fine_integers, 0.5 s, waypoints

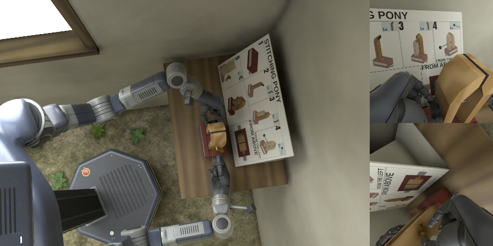R 549 -87 945, 23 95 20, 33 12 -94, 10, tips 15 29 124, 15 65 125, 7 43 74, -10 41 66, -21 39 59. L 587 41 952, -20 -61 -76, -95 31 0, 16, tips 15 -25 124, 15 -67 125, 6 -45 63, -10 -43 56, -22 -42 51. Base. Camera 402 -115 2169, 7 16 -98, 90 -43 0
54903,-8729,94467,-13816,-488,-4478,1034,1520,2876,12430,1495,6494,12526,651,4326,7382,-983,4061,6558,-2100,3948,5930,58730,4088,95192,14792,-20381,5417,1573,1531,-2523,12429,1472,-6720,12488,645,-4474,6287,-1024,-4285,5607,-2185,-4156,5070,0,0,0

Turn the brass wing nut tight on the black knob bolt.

54914,-8696,94557,-13124,-9743,-11412,1067,1537,2893,12434,1434,6520,12521,615,4324,7301,-1015,4075,6474,-2107,3959,5908,58760,4111,95192,14788,-20381,5421,131,1776,-5775,11207,2061,-3559,11189,646,-4458,6302,-1064,-4236,5575,-2111,-4075,5131,-1,-6,1
